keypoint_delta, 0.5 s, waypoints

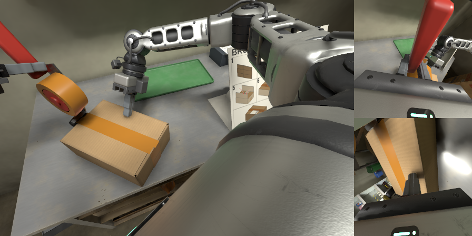R -159 400 325, -24 82 -52, 34 58 74, 0. L -342 236 333, 50 41 76, 86 -32 -39, 22. Base. Head -43 53. Camera 1339, 0 80 60, 100 0 0

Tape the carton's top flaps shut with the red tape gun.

R500504499500501502500500502 L468524516497494501537487482 B500500500 E500500
